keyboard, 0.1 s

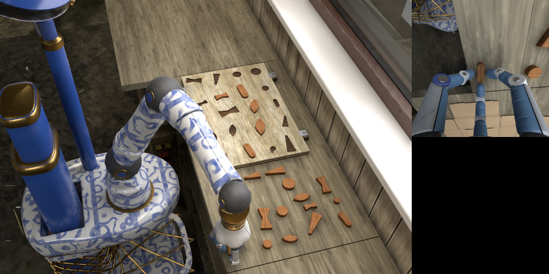R 63 1122 590, 0 100 0, 93 0 -38, 28, tips 0 -22 147, 19 11 147, -19 11 147. Base. Camera 1943, 0 75 66, 100 0 0

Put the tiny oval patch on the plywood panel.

-
